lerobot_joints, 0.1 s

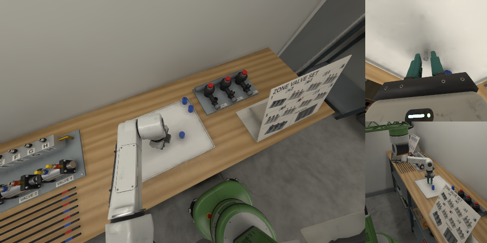R joints -91 61 109 100 -57 -80 114, 654 192 37, 0 0 -100, 75 -67 0, 26. Torso joints 594. Base. Head -28 68. Camera 492 168 630, 33 -18 -93, -47 -88 0
{"j1.pos": -91.1, "j2.pos": 60.6, "j3.pos": 108.6, "j4.pos": 100.4, "j5.pos": -57.0, "j6.pos": -79.5, "j7.pos": 114.4, "grip.pos": 27, "t1.pos": 594.0, "forward.pos": 0.0, "left.pos": 0.0, "turn_left.pos": 0.0, "pan.pos": -28.0, "tilt.pos": 68.0}

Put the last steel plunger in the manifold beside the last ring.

{"j1.pos": -91.1, "j2.pos": 60.6, "j3.pos": 108.6, "j4.pos": 100.3, "j5.pos": -57.0, "j6.pos": -79.4, "j7.pos": 114.5, "grip.pos": 0, "t1.pos": 594.0, "forward.pos": 0.0, "left.pos": -0.1, "turn_left.pos": 0.0, "pan.pos": -28.1, "tilt.pos": 67.9}
